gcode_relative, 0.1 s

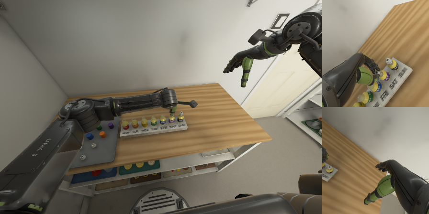R 469 -393 1119, 0 0 -100, 100 0 0, 96, tips 15 -12 123, 21 106 124, 4 106 125, -13 107 122, -28 104 102. L 501 -141 890, 0 0 -100, -94 34 0, 5, tips 15 -37 124, 24 -58 126, 6 -56 124, -10 -41 59, -22 -40 54. Base. Camera 103 -16 1359, 69 -10 -71, -15 -99 0

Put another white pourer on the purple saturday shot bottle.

T2 G91 G1 X0.0 Y0.1 Z2.3 A0.0 B0.0 C0.0 S0.0
T2 M100 (thumb) -0.4 3.0 1.0
T2 M100 (index) 0.5 -1.1 0.6
T2 M100 (middle) 0.0 -1.2 1.0
